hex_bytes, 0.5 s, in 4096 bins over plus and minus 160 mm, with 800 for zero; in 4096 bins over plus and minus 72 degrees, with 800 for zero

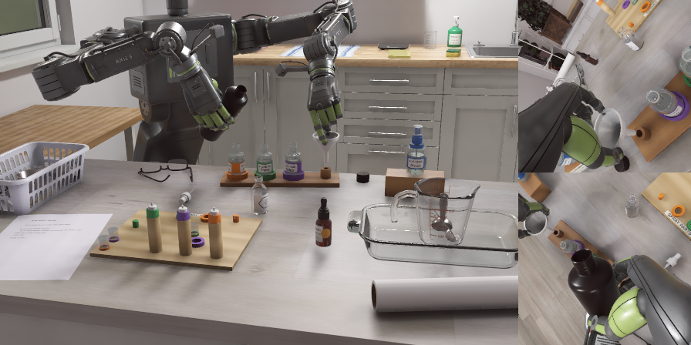R -91 330 1430, 35 58 73, 27 69 -67, 48, tips 16 16 124, 22 79 125, 4 80 126, -13 76 122, -28 72 109. L 149 392 1401, 24 97 -7, 25 1 97, 37, tips 15 -10 125, 15 -79 125, 6 -45 63, -10 -43 56, -22 -42 51. Base. Camera 512, -1 32 95, 100 3 0

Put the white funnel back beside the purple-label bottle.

800800800800800800A6380080080080080080080080080080080080080080080083781F83783A8067F0C4E800800800800800800800800800800800800800800800800800800
